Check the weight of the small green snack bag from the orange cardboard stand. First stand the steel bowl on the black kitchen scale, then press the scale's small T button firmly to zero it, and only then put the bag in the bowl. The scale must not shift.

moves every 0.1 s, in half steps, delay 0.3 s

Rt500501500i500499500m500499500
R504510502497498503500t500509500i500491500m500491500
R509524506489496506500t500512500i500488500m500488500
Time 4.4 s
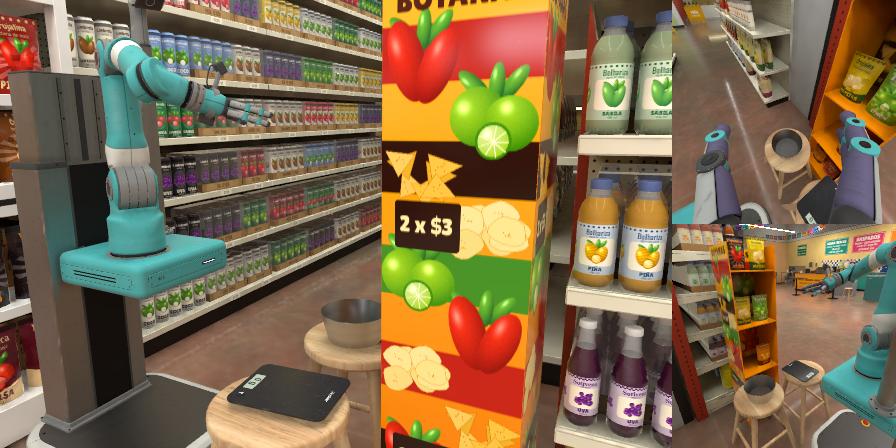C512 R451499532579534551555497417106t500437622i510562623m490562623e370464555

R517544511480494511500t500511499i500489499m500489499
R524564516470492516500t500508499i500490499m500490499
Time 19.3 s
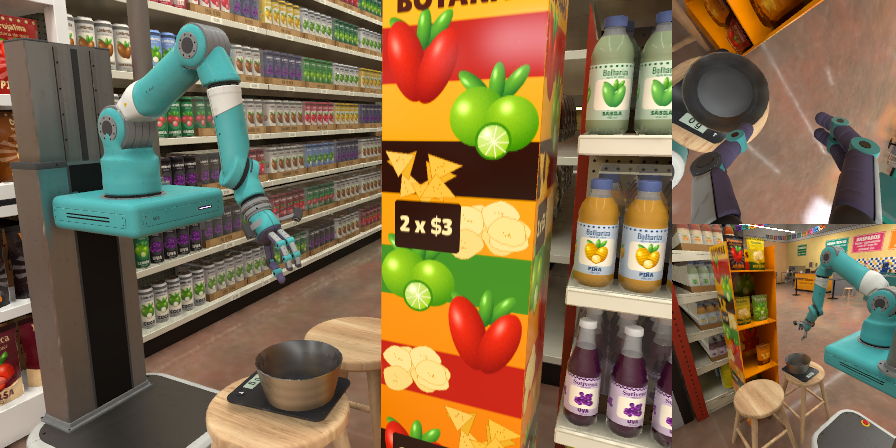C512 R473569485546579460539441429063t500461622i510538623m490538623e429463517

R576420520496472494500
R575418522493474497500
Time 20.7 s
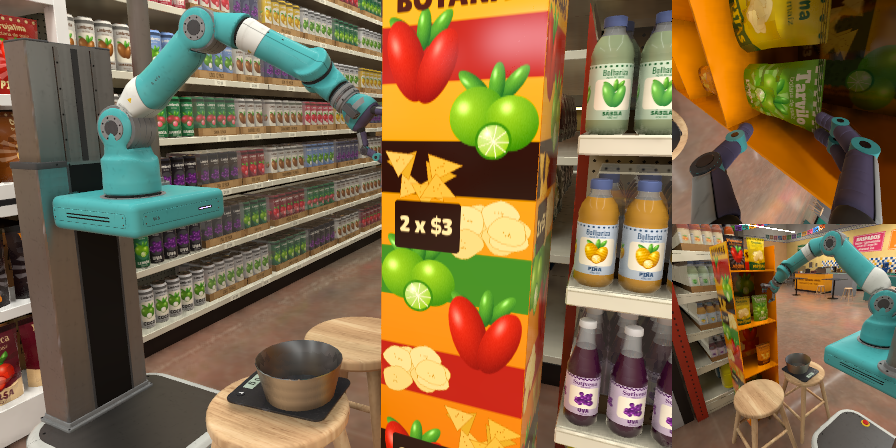C512 R526511496568565466557424468063t500461622i510538623m490538623e427452532

hold
hold
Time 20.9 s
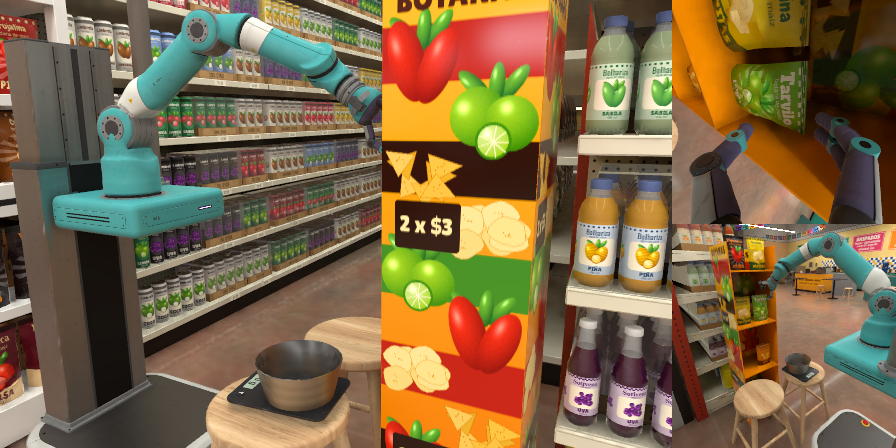C512 R528508495568563463555423469063t500461622i510538623m490538623e428453533

hold
R513508495
R525518486
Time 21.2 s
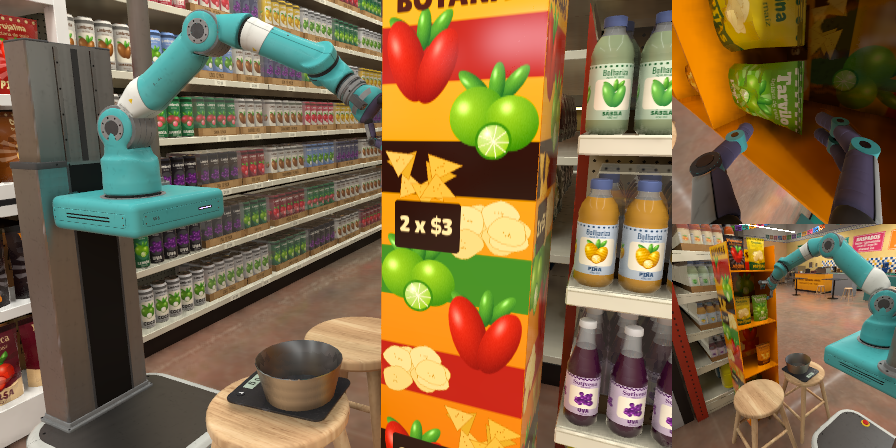C512 R528507495568563463555422470063t500461622i510538623m490538623e429454533

R539526479500498500500
R544530477
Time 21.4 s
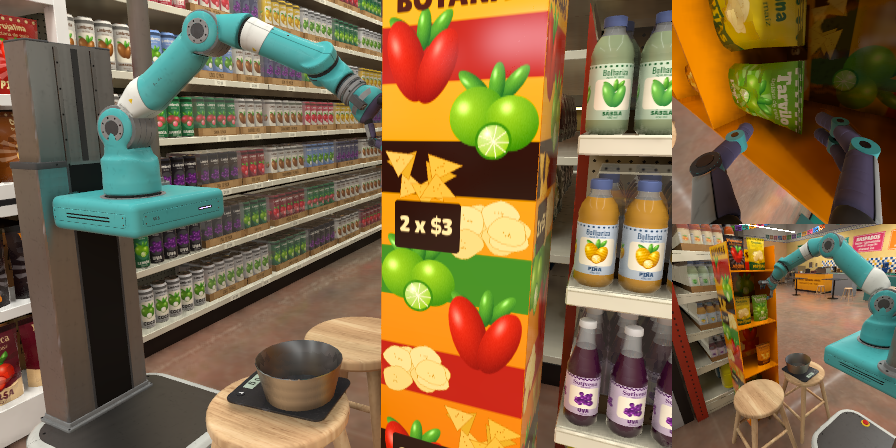C512 R528507495568563463555422470063t500461622i510538623m490538623e429454533

R541530478
R535530482
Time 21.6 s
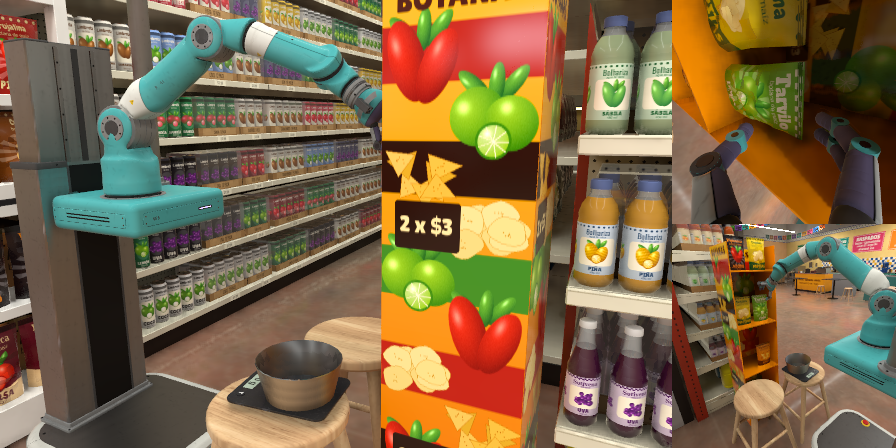C512 R532510493568563463555423470063t500461622i510538623m490538623e431457532

R525530486
R516530492
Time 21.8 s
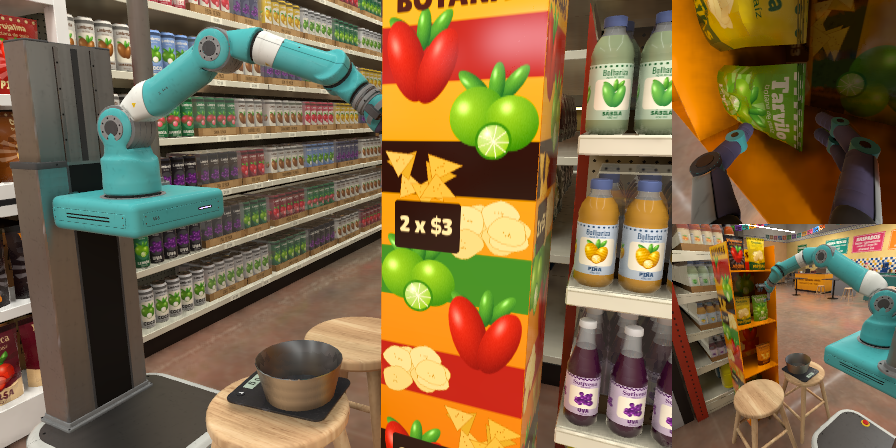C512 R537513490568563464556423470063t500461622i510538623m490538623e435463530

R505528498500500500500
R492524503501500503500
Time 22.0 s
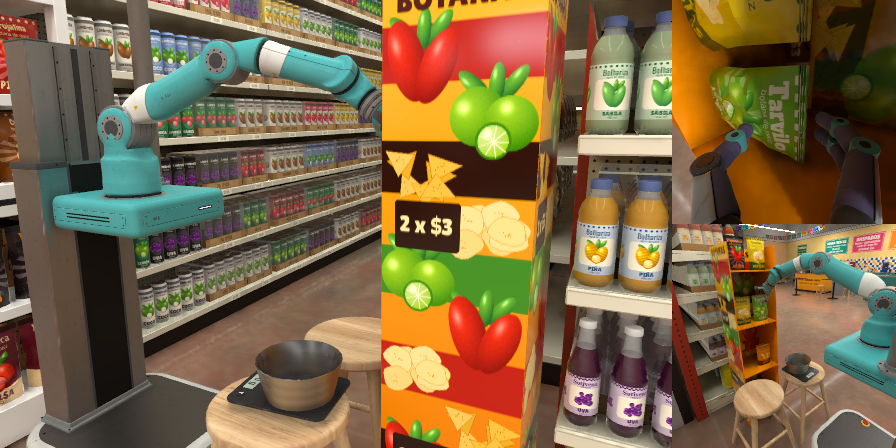C512 R540516489568563464556423470063t500461622i510538623m490538623e438469529

R478516511503500508500
R472508515506500511500
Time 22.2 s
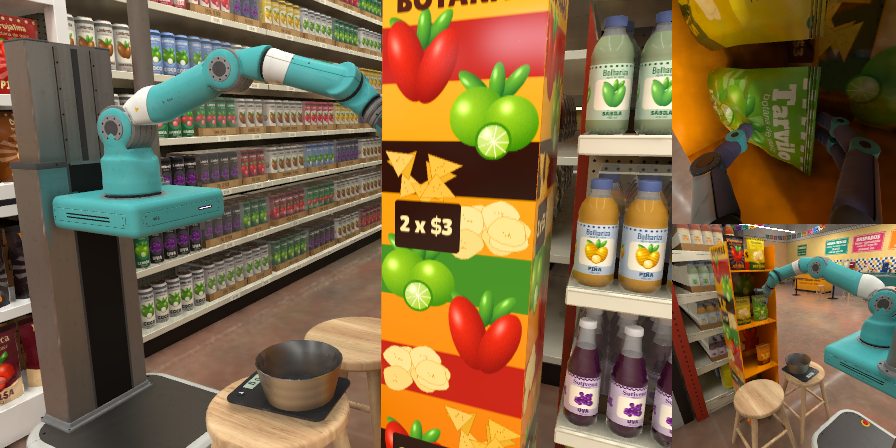C512 R541519488568563464556423470063t500461622i510538623m490538623e440473528

R472508515507500514500
R475512514508500516500
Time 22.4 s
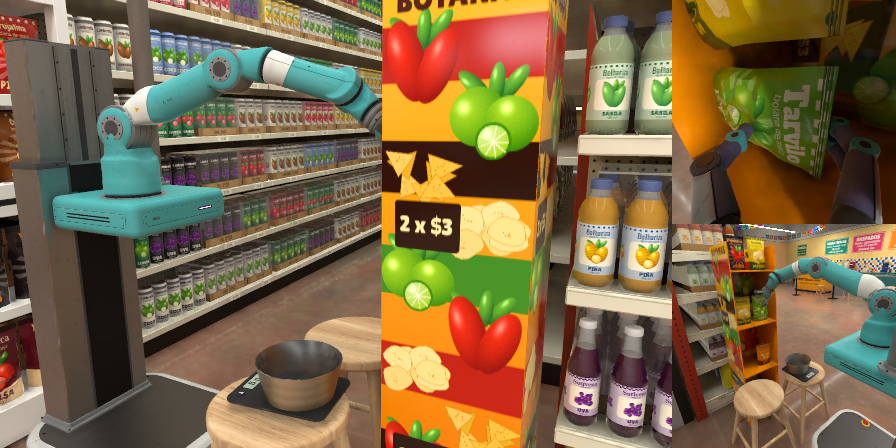C512 R540522489567565464557424469063t500461622i510538623m490538623e440473528

R480512511507500514500
R485512509506500511500
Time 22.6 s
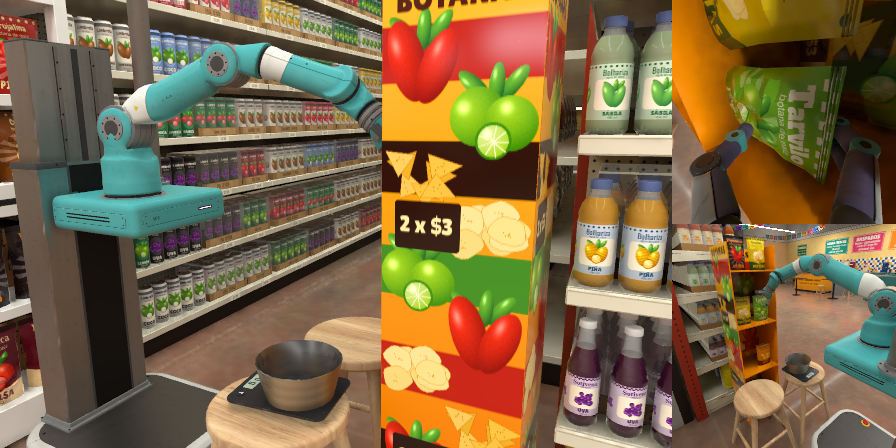C512 R537523490565568466560427468063t500461622i510538623m490538623e439471528

R491508505
hold
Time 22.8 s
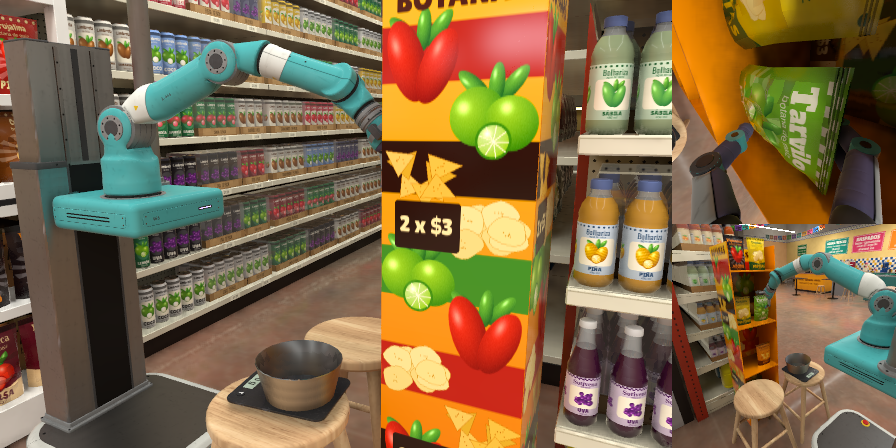C512 R534524492560573468565432465063t500461622i510538623m490538623e438469529

hold
hold
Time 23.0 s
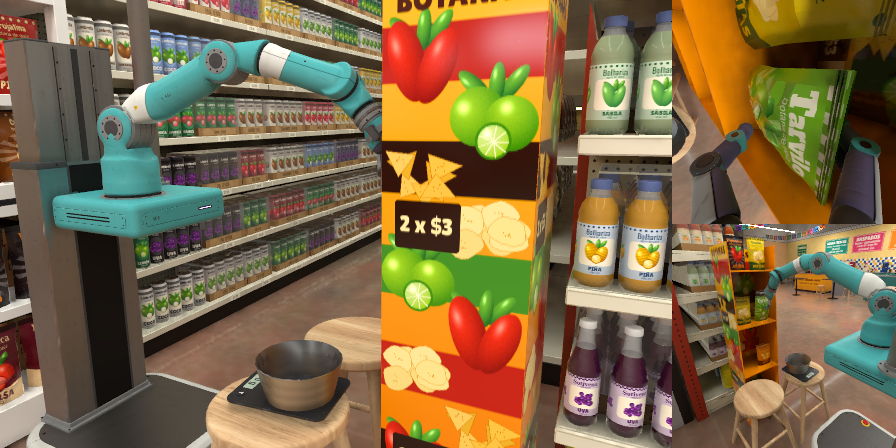C512 R533525493558575469566434464063t500461622i510538623m490538623e438469529

R498504499502500505500t500505500i500495500m500495500
R498508499505500509500t500500499
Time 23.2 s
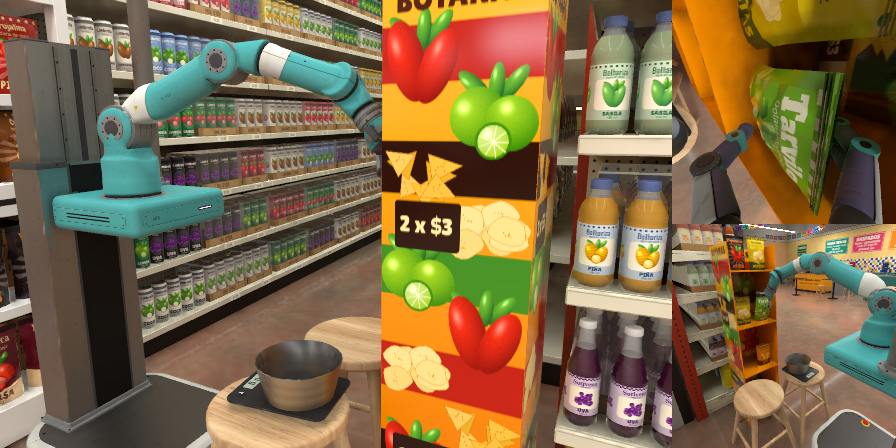C512 R533525493558575469566434464063t500461622i510538623m490538623e438469529

R500508500506500511500t500499500i500495500m500495500
R500508500504500510500i500495500m500495500
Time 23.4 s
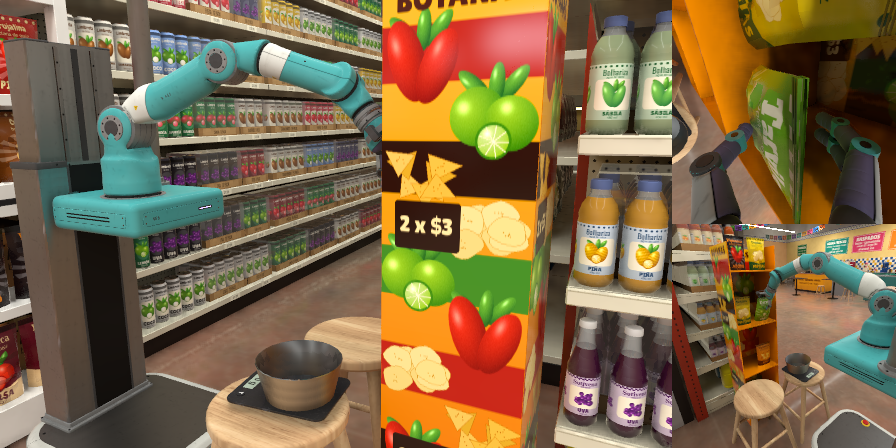C512 R533525493558576469567435464063t500461622i510538623m490538623e438469529

Ri500495500m500495500
R498502499501500503500i500495500m500495500
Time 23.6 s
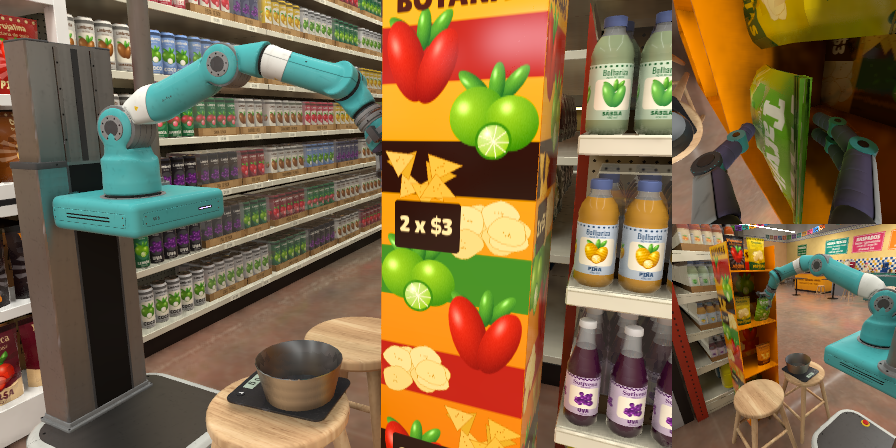C512 R533526493555578471569438463058t500462622i510535623m490535623e439471528

Ri500495500m500495500
Ri500495500m500495500
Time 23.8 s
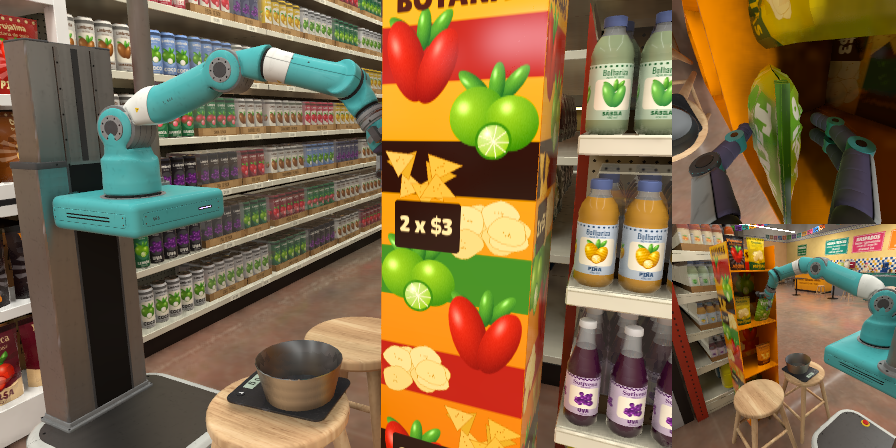C512 R532528493552581472571441462057t500460622i510531623m490531623e440474528

Ri500495500m500495500
Ri500495500m500495500
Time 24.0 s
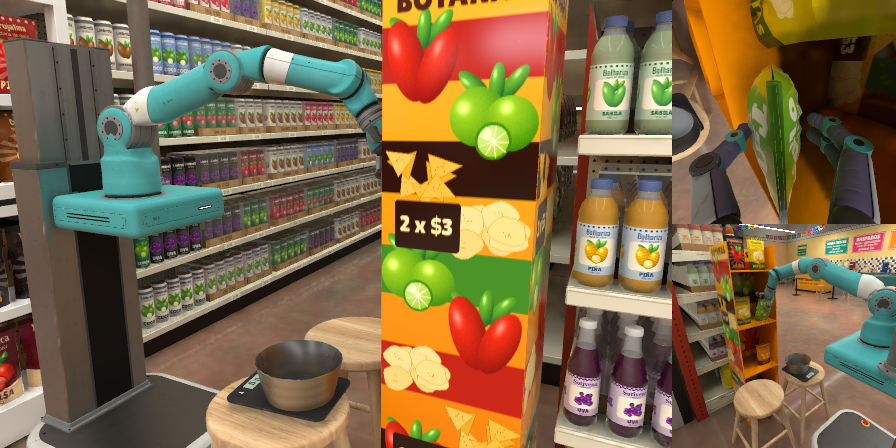C512 R532527493551581472572442462055t500460622i510529623m490529623e440474528

Ri500495500m500495500
Ri500495500m500494500
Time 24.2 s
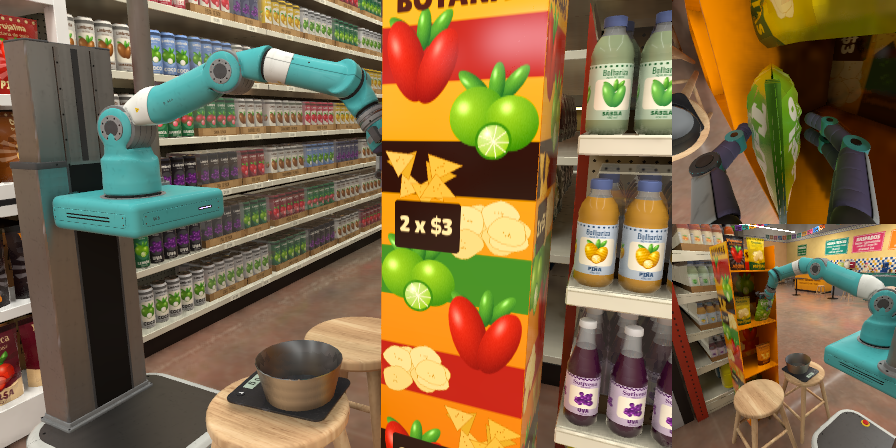C512 R532527493551581472572442462052t500460622i510526623m490526623e440474528

Ri500495500m500495500
Ri500495500m500494500
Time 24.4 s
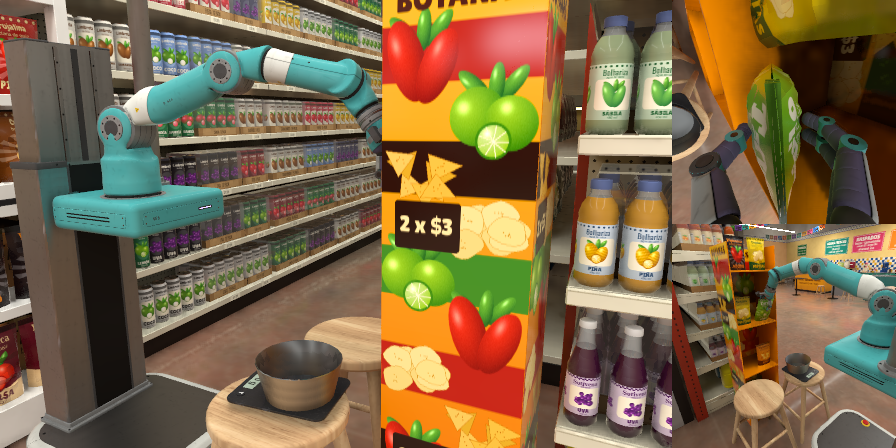C512 R532527493551581472572442462050t500460622i510524623m490524623e440474528

Rt500504500i500499500m500498499
Rt500510499i500497499m500496498
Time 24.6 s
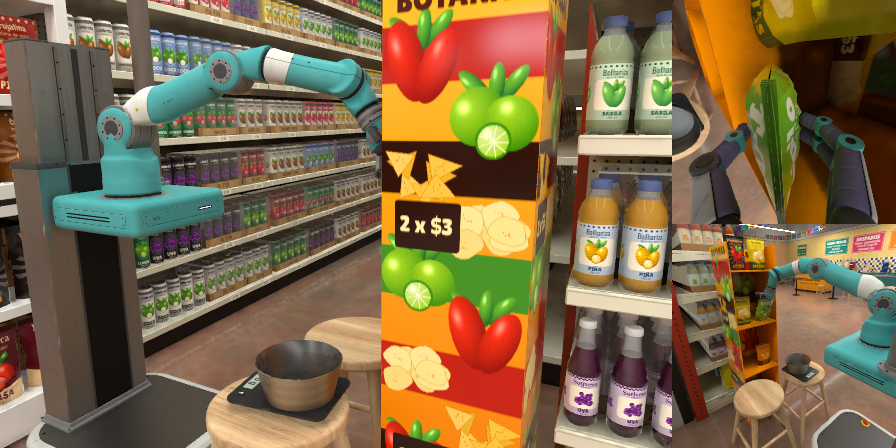C512 R532527493551581472572442462048t500459622i510522623m490521623e440474528

Rt500515499i500494498m500493498
Rt500515498i500492497m500491497
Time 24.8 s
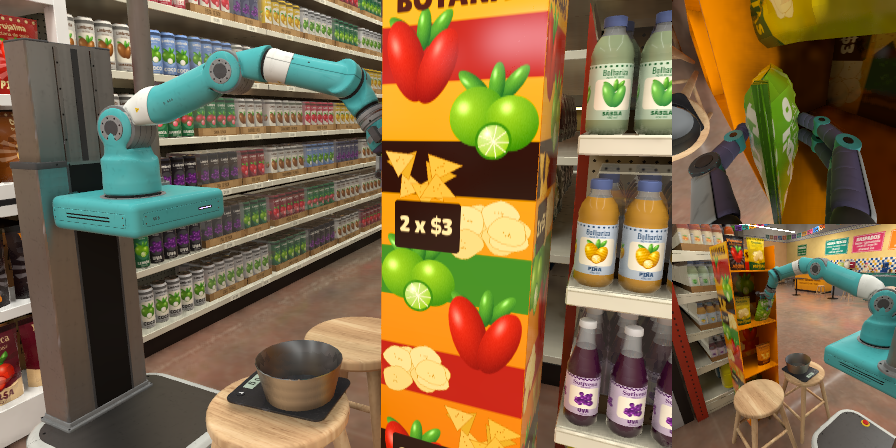C512 R532527493552581472572441462047t500459622i510520623m490519624e440474528

Rt500514499i500490497m500489497
hold
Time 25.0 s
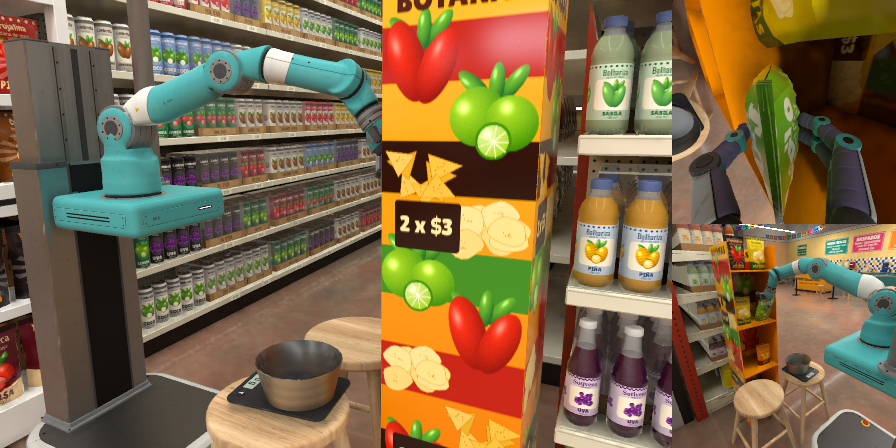C512 R532527493551581472572442462045t500461622i510520623m490520623e440474528

hold
hold
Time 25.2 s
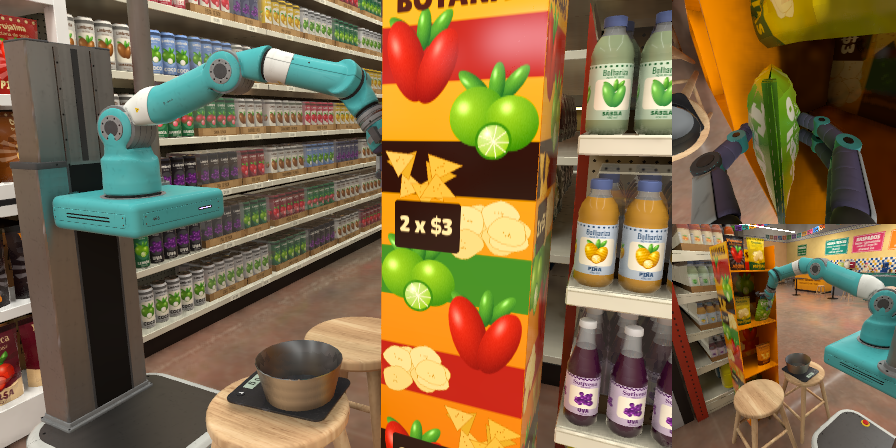C512 R532528493551581472572442462041t500463622i510519623m490518623e440474528

hold
R495488502
R489478506
R474474515t500513498i500491498m500491497
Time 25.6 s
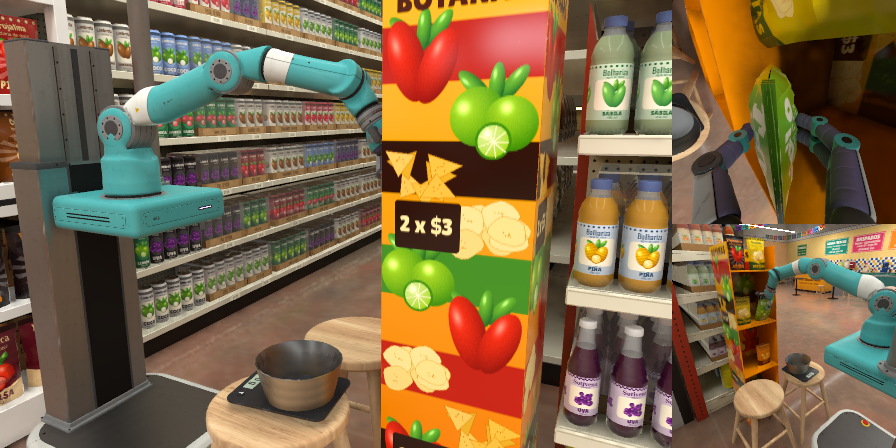C512 R532528493551581472572442462039t500464622i510517622m490517623e440474528

R459476522
R442482530
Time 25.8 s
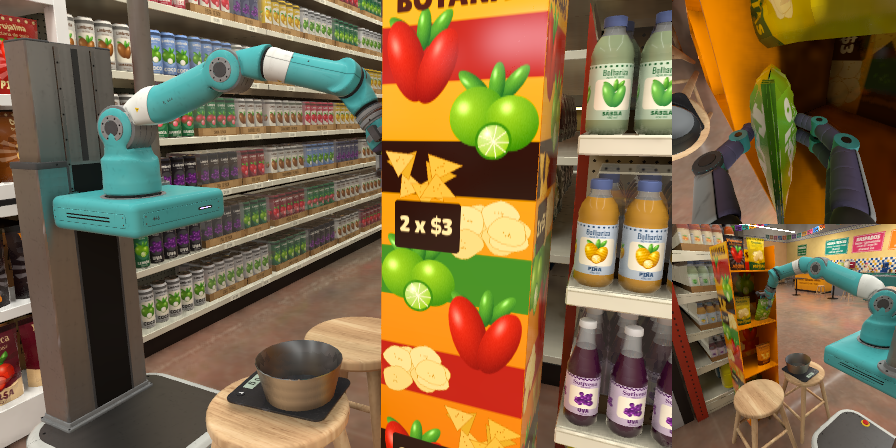C512 R531525493551581472572442462037t500465622i510517622m490516623e439472528

R428490538
R417498544
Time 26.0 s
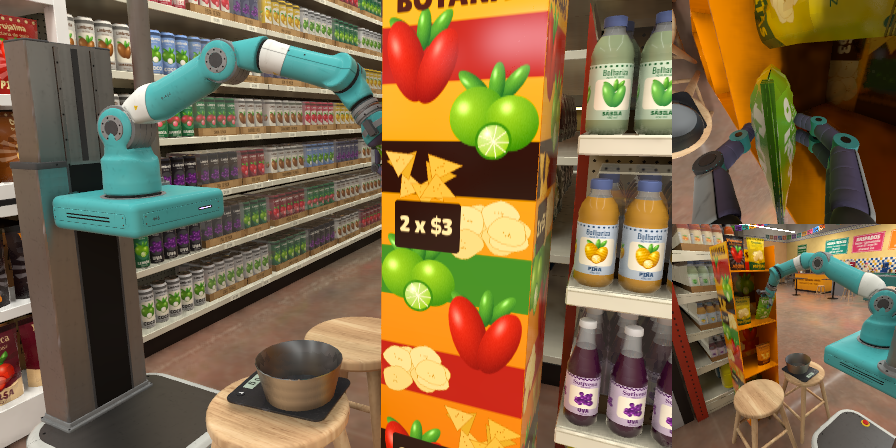C512 R529524495552581472572441462036t500465622i510516622m490516622e438469529

R411504544
R410516537503500503500
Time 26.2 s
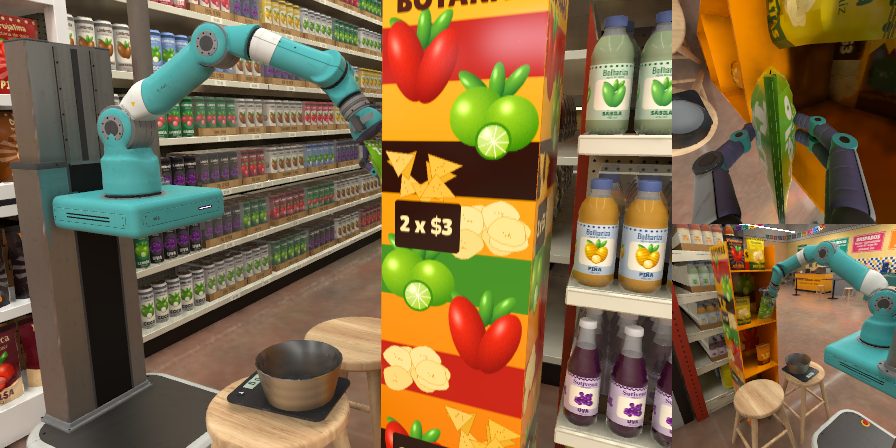C512 R522522498552581472571441462036t500466622i510516623m490516622e433460531

R412532525505500504500
R418556505507498503500
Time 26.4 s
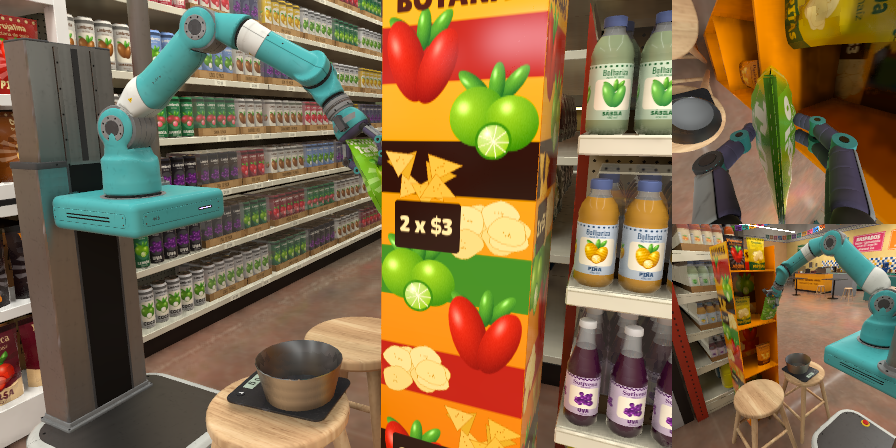C512 R513522503552581472571441462035t500466622i510516623m490515622e427452534

R423576488510496502500
R430588476510496497500
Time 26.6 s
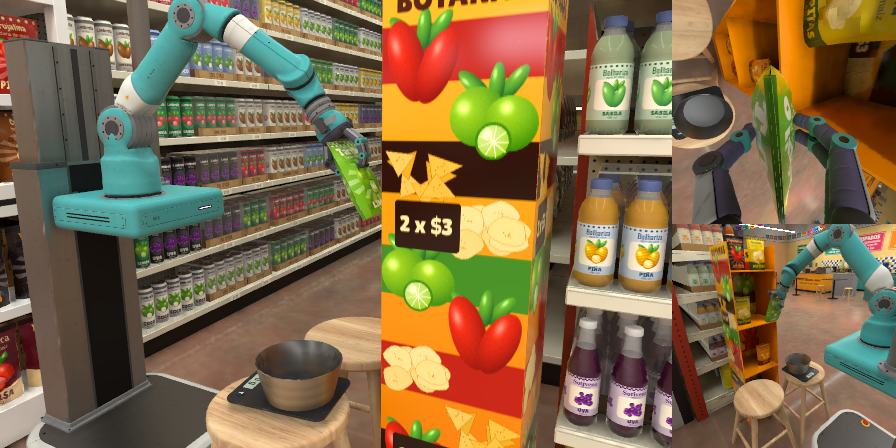C512 R504524506552581473572442462035t500466622i510515623m490515622e421446536

R436592472509498495500
R438592473507500494500
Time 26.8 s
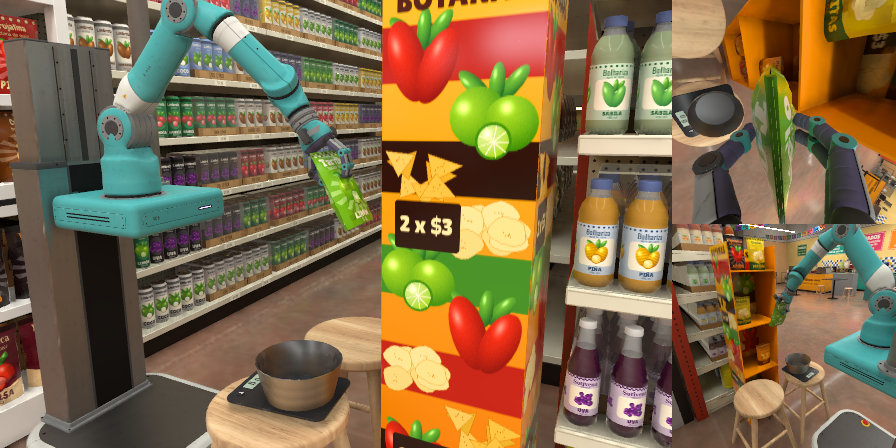C512 R496530506552582476572443461035t500466622i510515623m490515622e417443536

R437592470502504494500
R439590471499508497500
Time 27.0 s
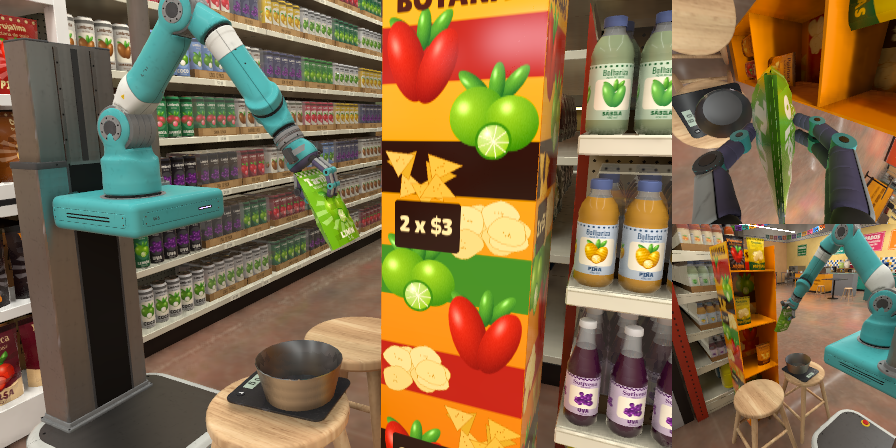C512 R487542503554582480572443460035t500466622i510515623m490515622e418445530

R440590471497510501500
R446592474495508502500
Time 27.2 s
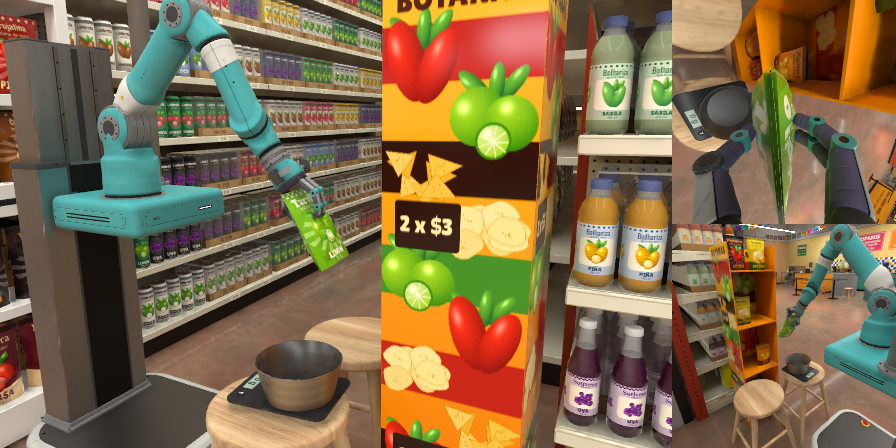C512 R482550501555581481571443458035t500466622i510515623m490515622e419446528

R451596478494508504500
R462592482491506505500
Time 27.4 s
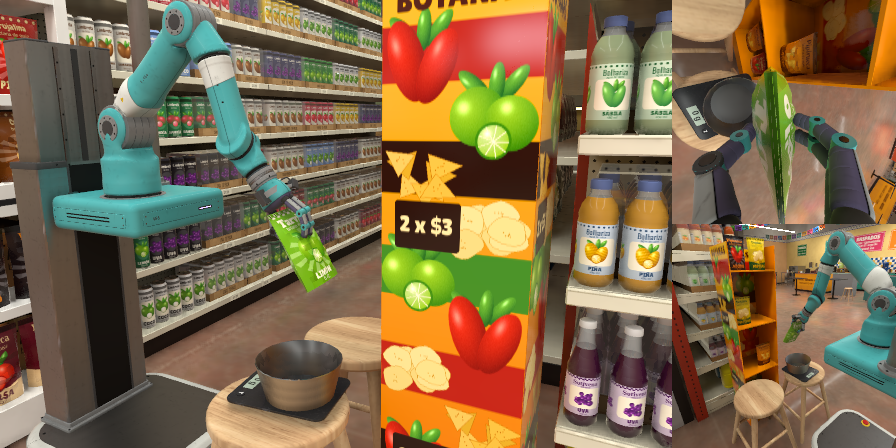C512 R474562497554581478569442456035t500466622i510515623m490515622e424454520

R474582489490502504500
R487564495492500503500
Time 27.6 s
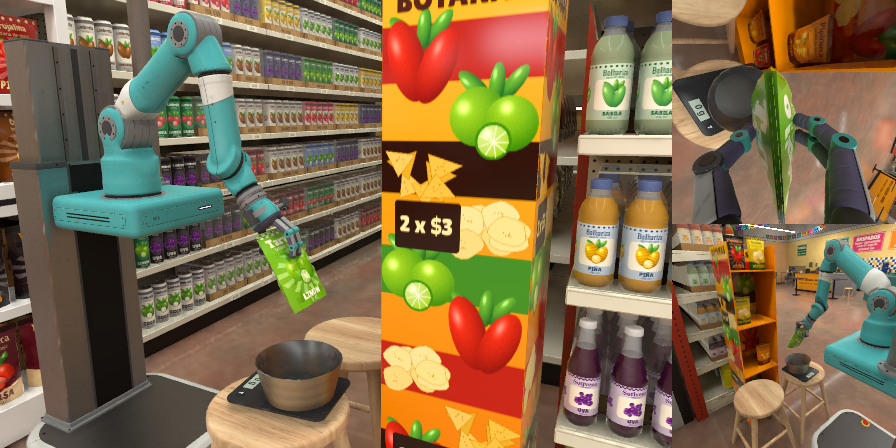C512 R470569495553581476568442456035t500466622i510515623m490515622e425457518

R494544500495500502500
R497522501
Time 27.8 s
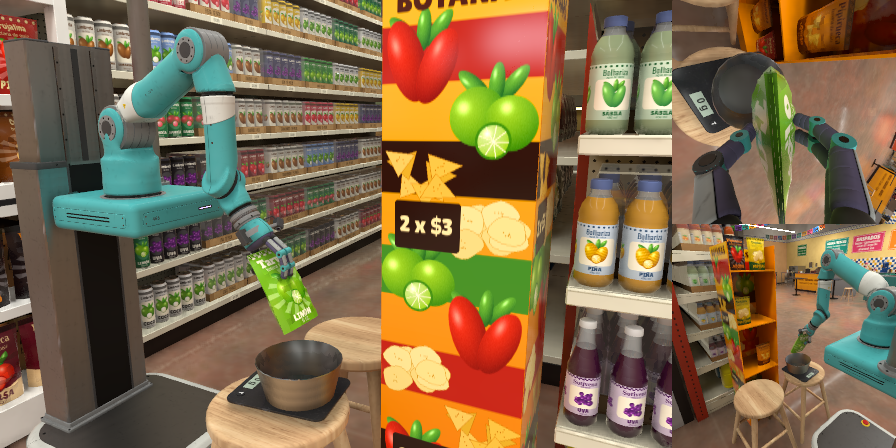C512 R466579493551581472568442456035t500466622i510515623m490515622e429465514

hold
R500500500
